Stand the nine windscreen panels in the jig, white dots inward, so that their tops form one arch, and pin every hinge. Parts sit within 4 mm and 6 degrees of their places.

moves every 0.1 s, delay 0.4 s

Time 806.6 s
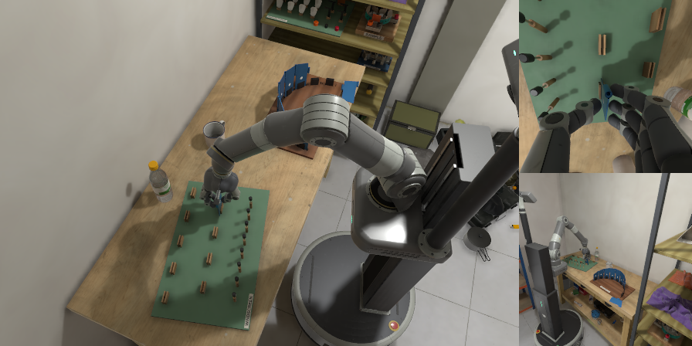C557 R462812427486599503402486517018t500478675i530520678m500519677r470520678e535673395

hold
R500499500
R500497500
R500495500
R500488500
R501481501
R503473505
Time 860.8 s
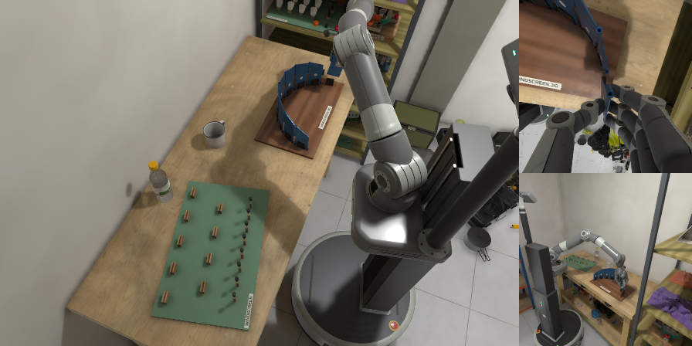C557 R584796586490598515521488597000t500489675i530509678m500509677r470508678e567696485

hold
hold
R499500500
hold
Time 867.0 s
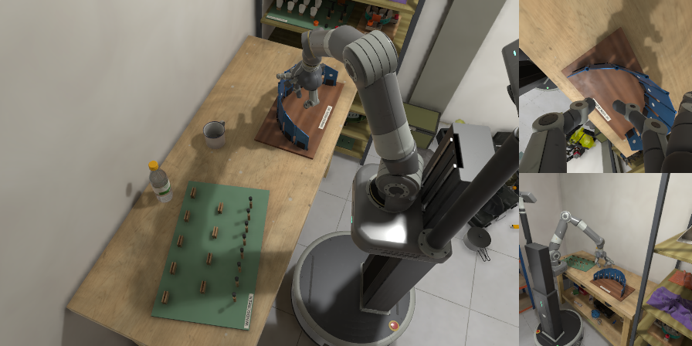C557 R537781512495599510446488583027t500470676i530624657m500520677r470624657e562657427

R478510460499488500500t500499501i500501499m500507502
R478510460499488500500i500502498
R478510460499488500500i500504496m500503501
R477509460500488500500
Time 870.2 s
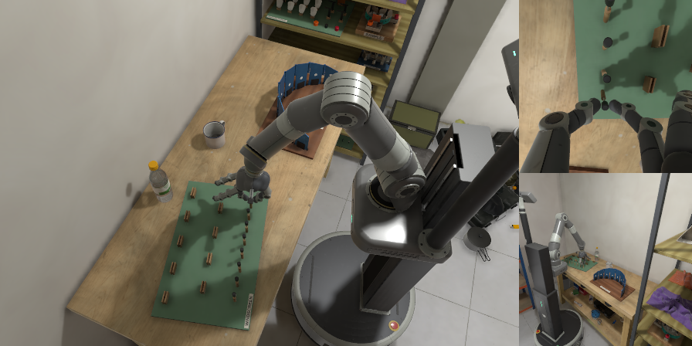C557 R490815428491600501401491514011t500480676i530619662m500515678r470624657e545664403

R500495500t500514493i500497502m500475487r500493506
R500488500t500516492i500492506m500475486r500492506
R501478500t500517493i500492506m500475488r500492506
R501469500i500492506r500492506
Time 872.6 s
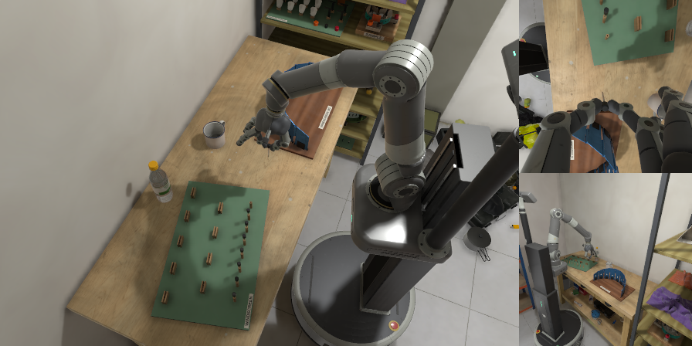C557 R509779467491600503408490538006t500483675i530598676m500512678r470595676e574651413

R524498547500510500500
R524498548500510500500
R523499548501511500500
R523499548501511500500
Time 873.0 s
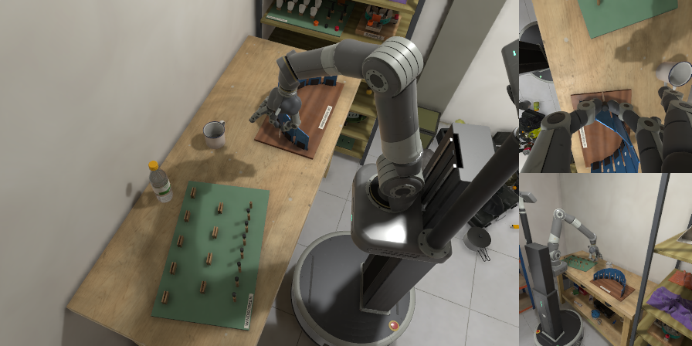C557 R519779488492600504415491552006t500483675i530598676m500512678r470595676e569653417

R523498547501510500500
R524498548501510500500
R524498548500510500500
R524498548500510500500e487517529
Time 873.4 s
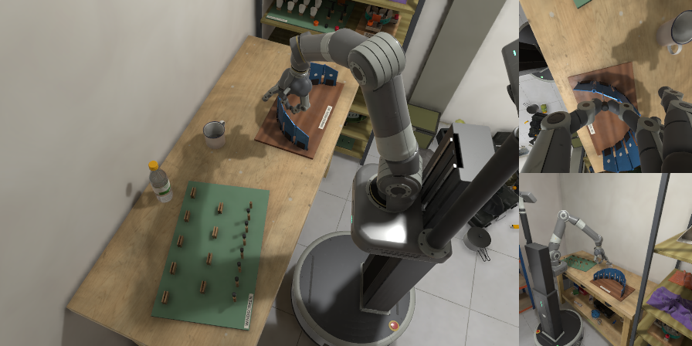C557 R530778510492600505425491566006t500483675i530598676m500512678r470595676e562657427

R523498548501511500500
R523499547501511500500
R524498547501510501500
R524498548501510501500
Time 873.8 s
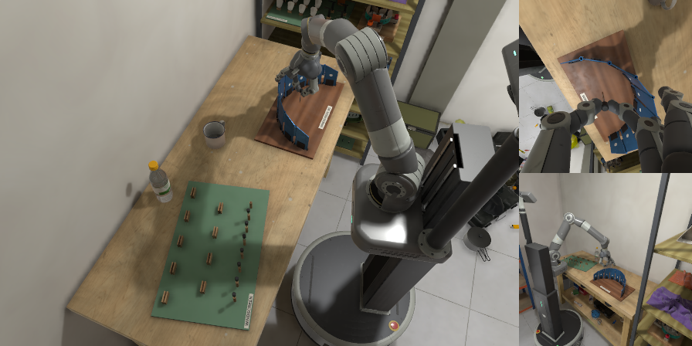C557 R541777531493600506436491577006t500483675i530598676m500512678r470595676e556664440

R524498548501510500500
R523499547501510500500
R523500548501510500500
R524501548501510500500e508531538
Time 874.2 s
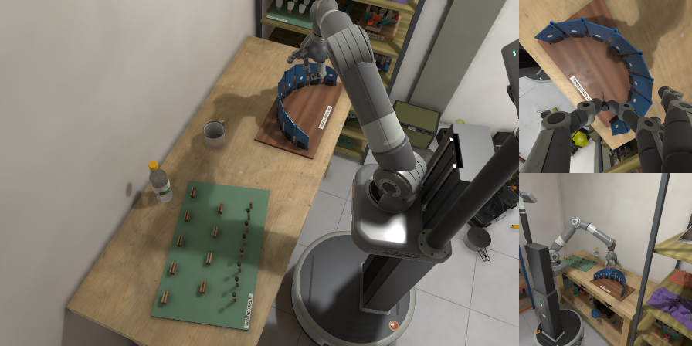C557 R551776553494600507450491586006t500483675i530598676m500512678r470595676e555673455

R523502546501510500500e511533537
R520505541501509501500e515532533
R517508533501507501500
R511509523501504500500
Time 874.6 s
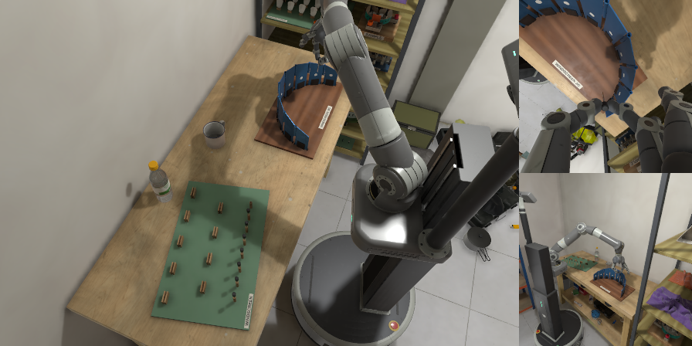C557 R562776574496600508464491593006t500483675i530598676m500512678r470595676e558686473

R505509512
R501508504
R500506500
R500504500501500500500
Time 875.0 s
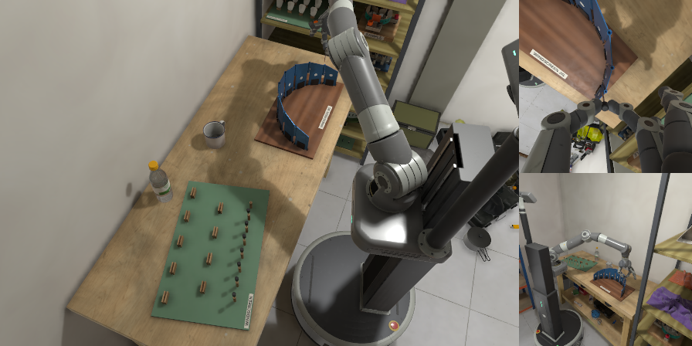C557 R570780589496600508474492596006t500483675i530598676m500512678r470595676e564699486

R500502500
R500501500
hold
hold
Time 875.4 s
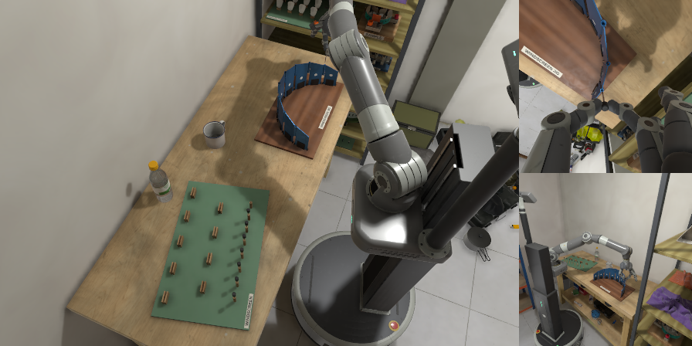C557 R570783590496600509474491596006t500483675i530598676m500512678r470595676e564701487

R500504499
R501508499500501500500
R501511499
R500513500
R500517500
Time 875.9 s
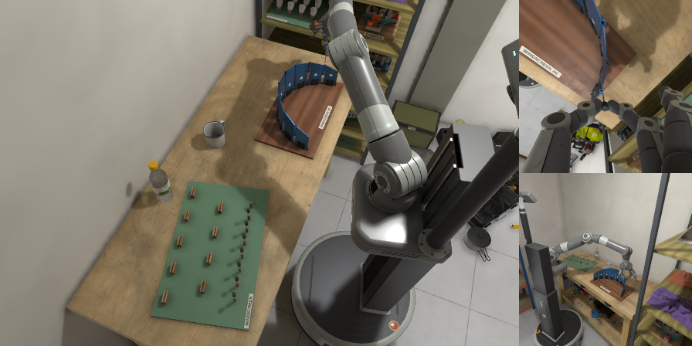C557 R570784590496600509474490596006t500483675i530598676m500512678r470595676e564701487

R500521500
R500523500
R500522500
R500518500
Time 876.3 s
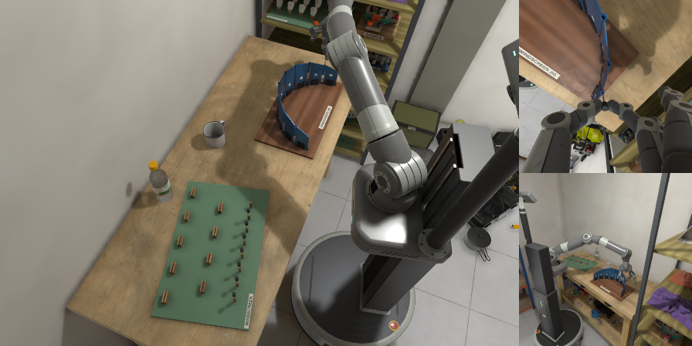C557 R570790590496600509475490596006t500483675i530598676m500512678r470595676e563703487

R500513499
R500507499
hold
hold
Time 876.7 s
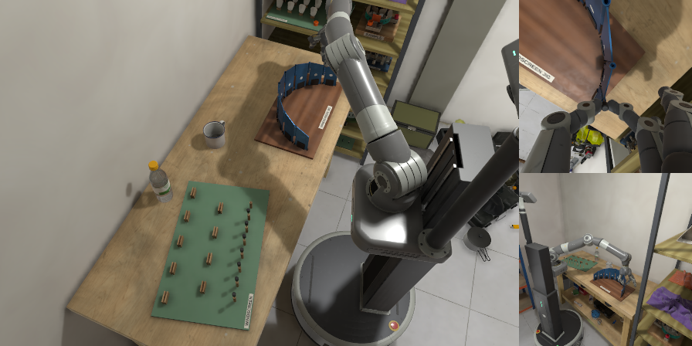C557 R570800590496600509475491596006t500483675i530598676m500512678r470595676e563706489

hold
Rt500508497m500487494
R500500500t500499500m500499500
Rt500498500m500501500
R500500500t500497500m500502500
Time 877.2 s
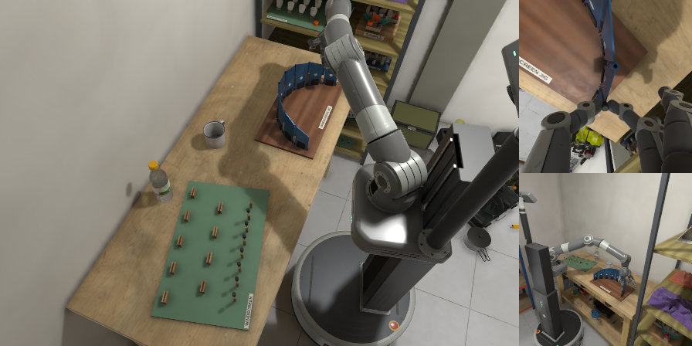C557 R570801590496600509475490596006t500483675i530598676m500513678r470595676e563707489

Rt500497500m500503500
R500499500t500493500i500508496m500509500r500509496
R500497500t500493500i500516491r500519490
R500495500t500496500i500520487r500520489
R500492500i500516488r500517489
R500485499i500510492r500512490
R499470497i500508493r500509492
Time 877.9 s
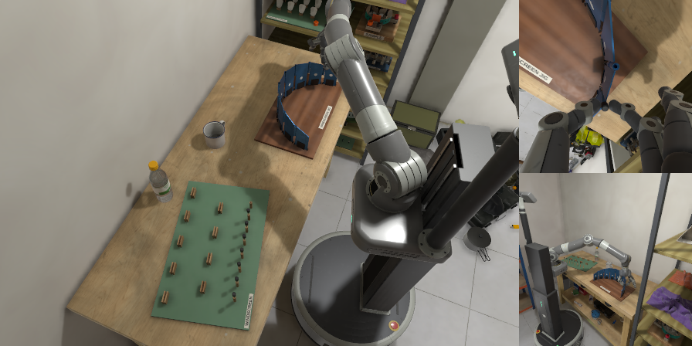C557 R570801590496600509475490596018t500477675i530601674m500518678r470598675e563706489

R497456494500499500500i500508493r500507494e499481490
R493452486500497500500i500508493e495474483
R489457476499495500500i500508493e492469475
R484468465499493500500i500505496
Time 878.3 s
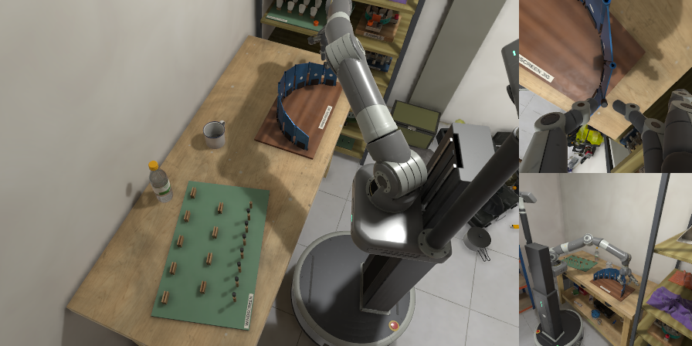C557 R570795590496600509475490596025t500474676i530616664m500523678r470619662e563703487

R480481456499492500500i500503497
R477492452499491499500
R476500451499490499500
R477507451499490500500
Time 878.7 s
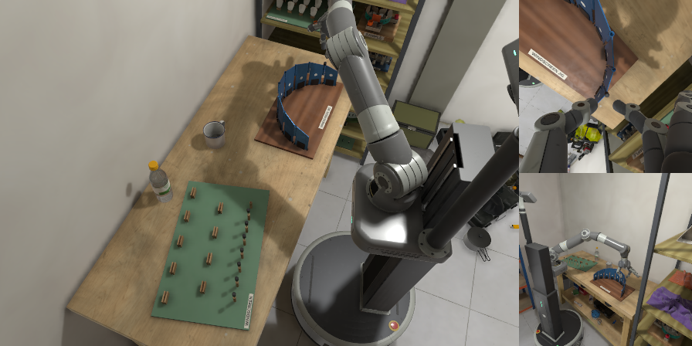C557 R566776582496599509469490595025t500474676i530624658m500523678r470625657e560689476

R478509451499491500500
R477509452499491499500
R476510452499491499500e497483466
R477510452499491500500e499484467
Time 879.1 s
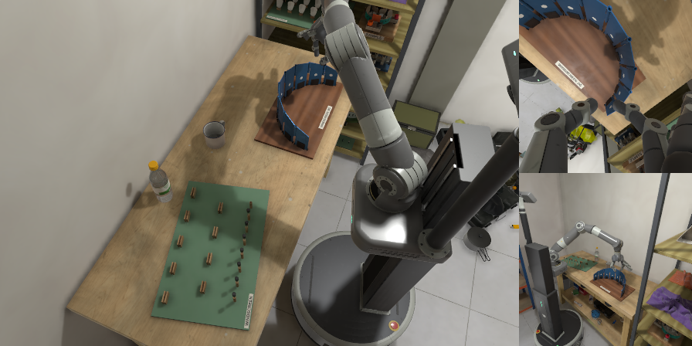C557 R556773561494599509456490589025t500474676i530625657m500523678r470625657e556674459

R478509452499490500500
R478509452499490499500
R477509452500491499500
R477509452500491500500
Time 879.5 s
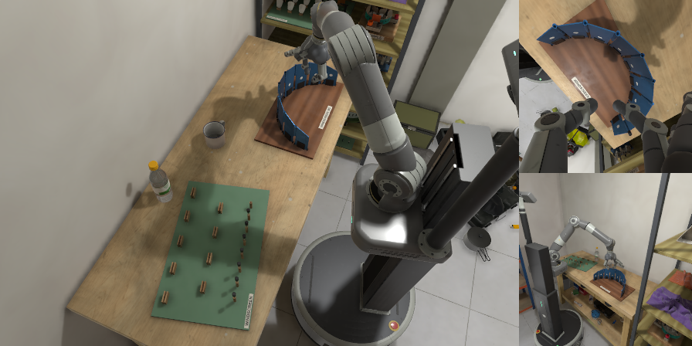C557 R546778539494599508444490582025t500474676i530625656m500523678r470625657e555666443

R478509452499491500500
R478509453499491500500
R477510452499491500500
R477510452500490500500
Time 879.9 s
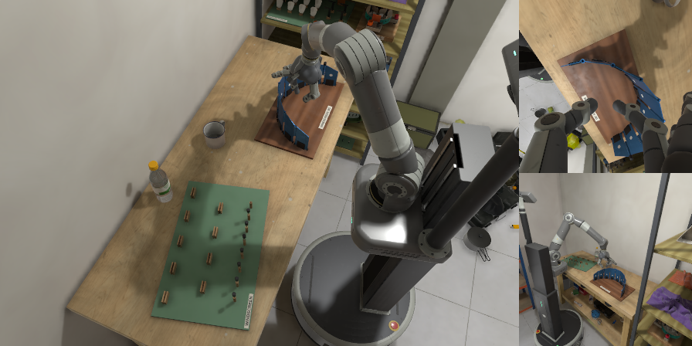C557 R536782518493599507432490573025t500474676i530625656m500523678r470625657e559659430

R478509452500490500500
R478509452499491500500e503496482
R477509452499491500500
R476509452500491500500
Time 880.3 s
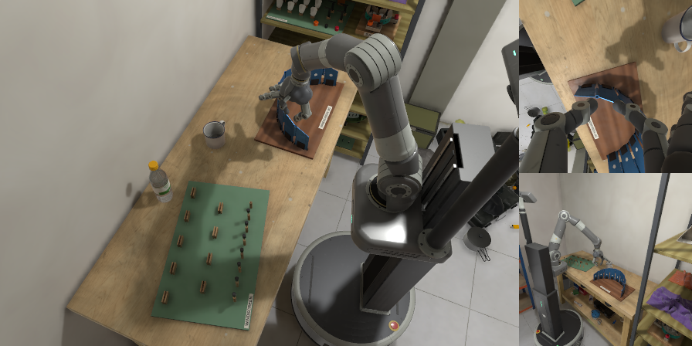C557 R526786496492600506423490562025t500474676i530625656m500523678r470625657e563655421

R478509453500491500500
R478509452499491500500
R477509452499490500500
R478509452500490500500
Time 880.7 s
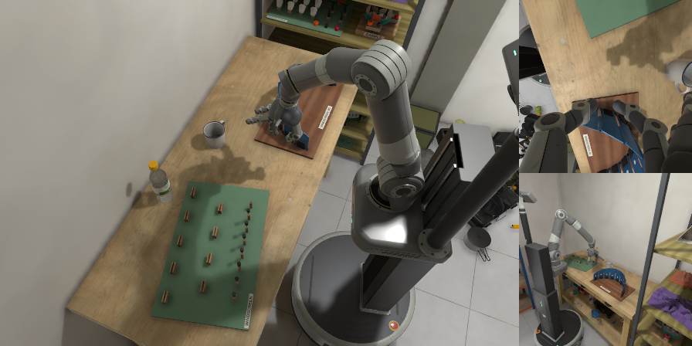C557 R515790475492600505414490551025t500474676i530625656m500523678r470625657e565654413

R478510452500491500500
R478510453500491500500
R477511453499491500500
R478512454499491501500
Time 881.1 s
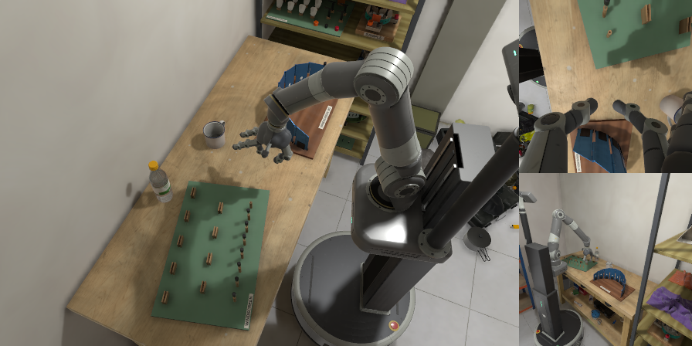C557 R505794453492600503408491537025t500474676i530625656m500523678r470625657e564654407

R479513456500492501500e486509482
R483513463500493500500e485509483
R487514472499495500500e486509488
R492513485499497501500
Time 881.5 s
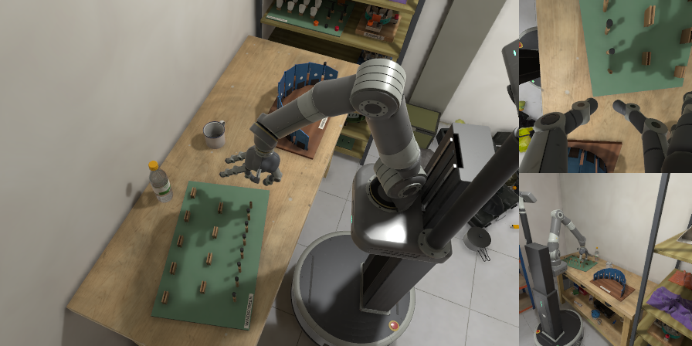C557 R495799432492600502403491524025t500474676i530625656m500523678r470625657e559656400

R497510494
R500505498
hold
hold
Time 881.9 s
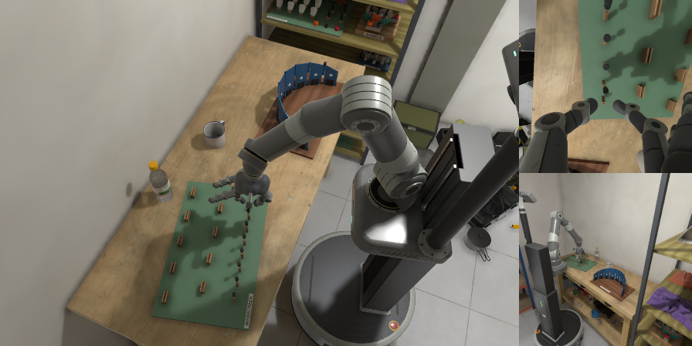C557 R488806417491600502401491515025t500474676i530625656m500523678r470625657e552661394

hold
R500509500t500503501m500495500
R500518500t500504500
R500517500t500504500m500494500
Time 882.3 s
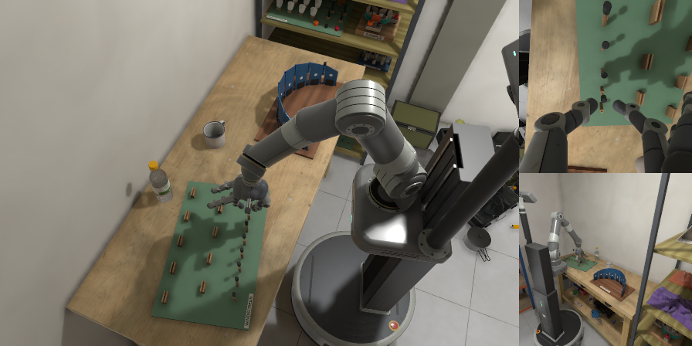C557 R488808416491600501401491514025t500474676i530625656m500523678r470625657e552661394

R500510501t500505500m500494500
R501505500t500505500m500494500
R500502500t500505500m500494500
Rt500505500m500494500
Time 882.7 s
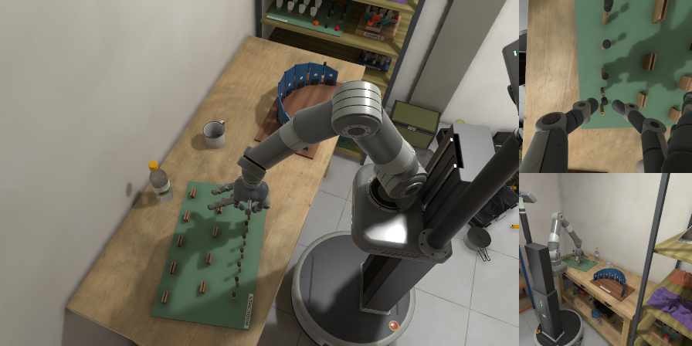C557 R488813416491600501401491514019t500477676i530625656m500519678r470625657e547664394

Rt500502499i500499501m500495498
Rt500508496i500494505m500486493r500496504
R500498500t500514494i500493506m500477488r500493506
R500491500t500517493i500493506m500475487r500493506
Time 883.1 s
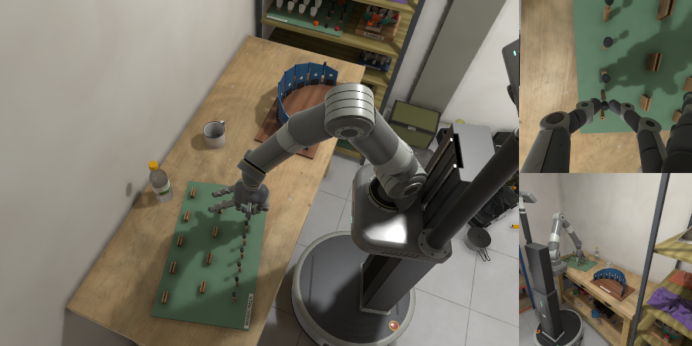C557 R488815416491600501401491514010t500481676i530625656m500514679r470625657e546664394

R500483500i500492506r500492506
R501473500i500492506r500492506
R500468500t500516493i500492506r500492506
R500479500i500492505r500492505
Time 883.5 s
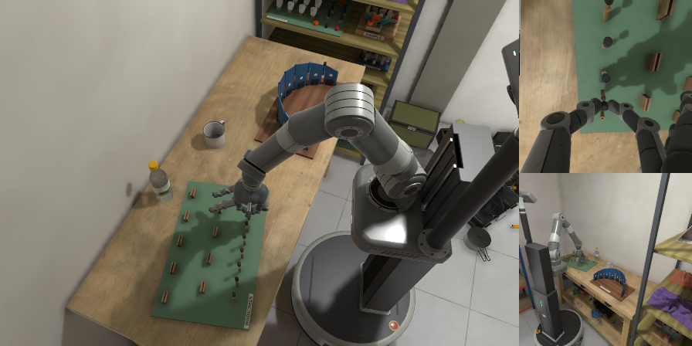C557 R488814416491600501401491514006t500482675i530620661m500512678r470620661e548663394

R500494500500500499500i500492505r500492505
Ri500492505r500493504
Ri500492505r500492504
R501499501i500493504r500493504
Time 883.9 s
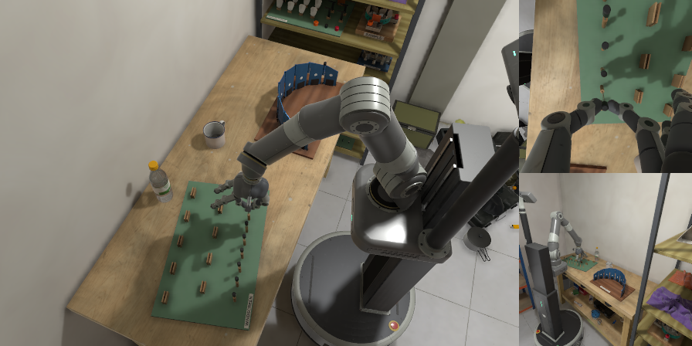C557 R488802416490600501402490514006t500483675i530611668m500512678r470612668e556658394

R501492503
R502482506r500494503
R505470514500501500500i500498501r500497501
R510463524500502500500
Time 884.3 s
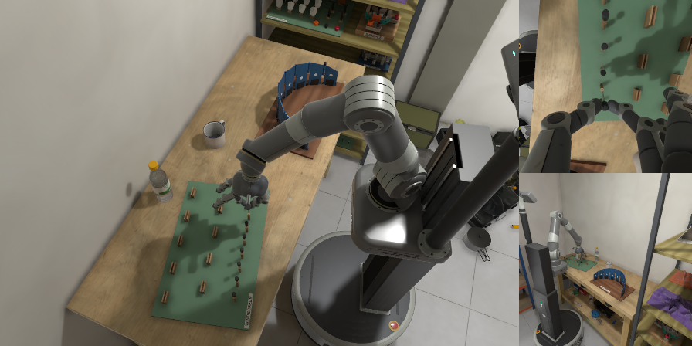C557 R488802416491600501401491514006t500483675i530602673m500512678r470602673e556659394

R513465535500504500500r500498501
R516472542500505499500
R517481547500506499500
R518487549500507500500
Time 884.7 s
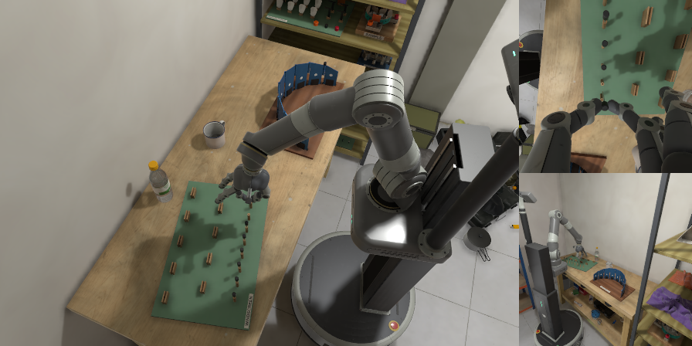C557 R490792421491600501402491515006t500483675i530598675m500512678r470596676e566654399

R518491550501507500500
R519494551501507499500
R519496551500507499500
R518497551500507500500e490503507
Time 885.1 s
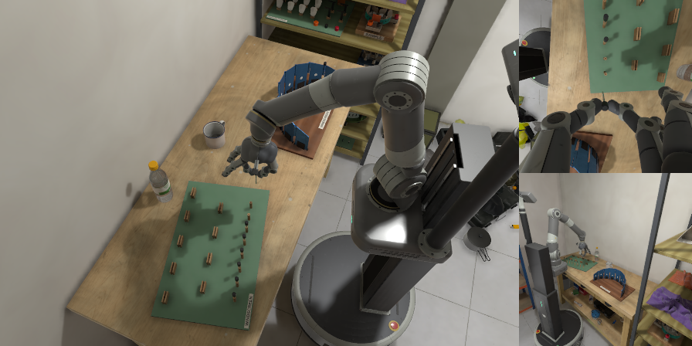C557 R497781440491600502403491523006t500483675i530598676m500512678r470595677e574651406

R519497551501507500500
R519496550501507499500
R519496550501508499500
R518497551501508500500
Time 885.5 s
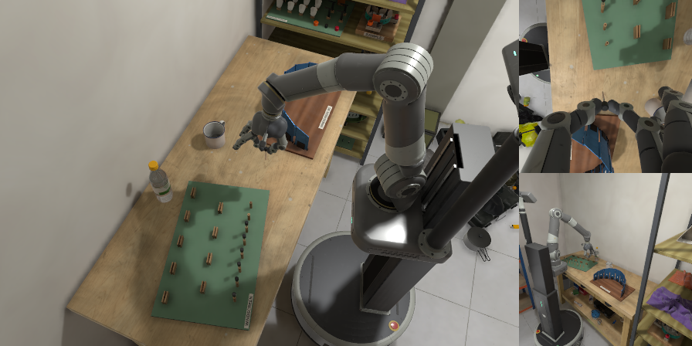C557 R505778463491600502406491534006t500483675i530598676m500512678r470595677e572651410

R519497551500507500500
R519497551500507500500
R518497551501507500500
R519497550501507500500
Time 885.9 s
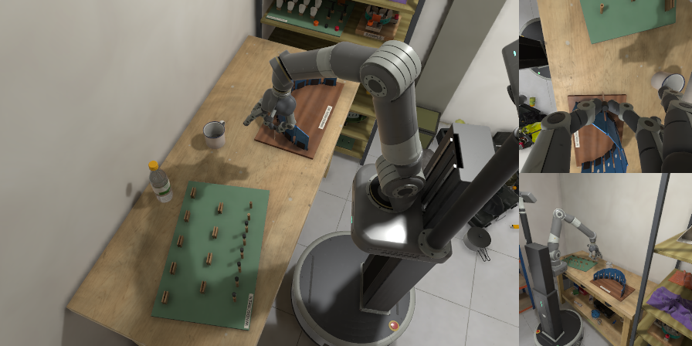C557 R514776485492600504411491544006t500483675i530598676m500512678r470595677e566654416

R519496550501507500500e483514525
R519496550501507500500e484515527
R519497550501507500500e487516530
R520497551501508500500e490518533
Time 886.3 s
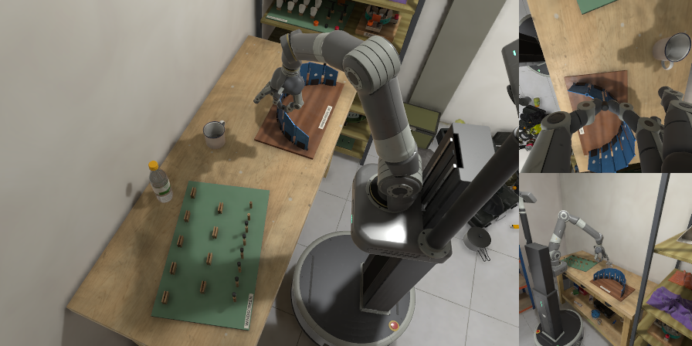C557 R522775508493600504416492554006t500483675i530598676m500512678r470595677e558659426

R519496551501508500500e492519534
R519496550501507500500e495521535
R519497550501507500500e498522537
R519497550501507501500e500524538
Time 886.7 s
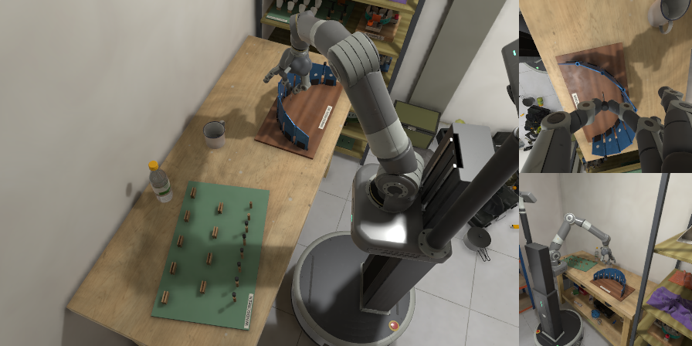C557 R531774531494600505423492563006t500483675i530598676m500512678r470595677e552666440

R519497551501507501500
R519498550501507500500
R518500549501507500500
R517502547501507500500
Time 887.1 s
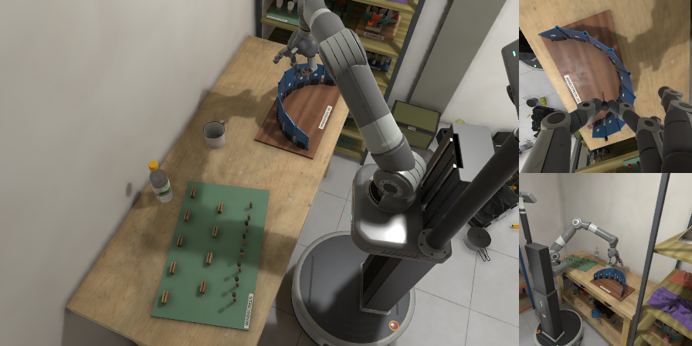C557 R540772554495600506430492571006t500483675i530598676m500512678r470595677e550677457

R516505541501506501500
R512508532501504501500
R506509519
R502509508
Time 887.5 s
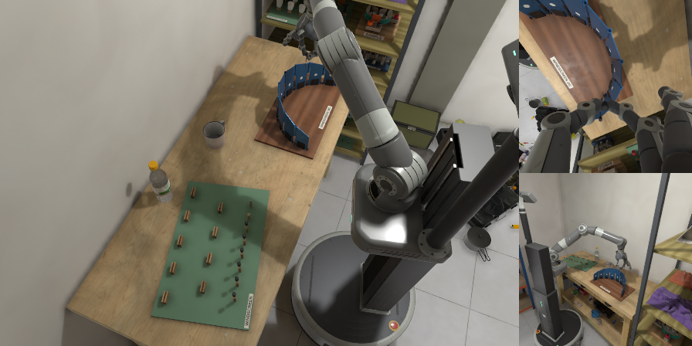C557 R548772576495600506439492579006t500483675i530598676m500512678r470595677e555691476

R500507502
R500505500
R500503500
R500502499
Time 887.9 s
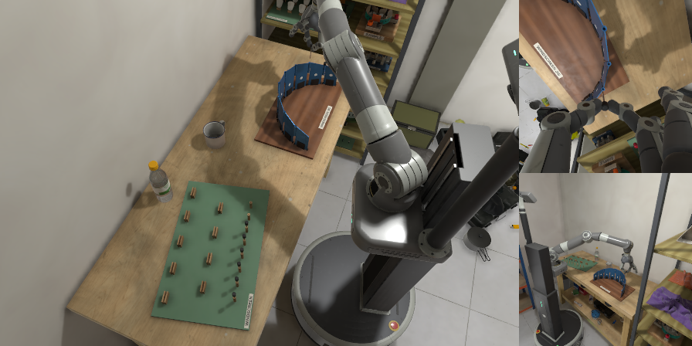C557 R552775588495600507443492581006t500483675i530598676m500512678r470595677e560700485

hold
hold
hold
hold
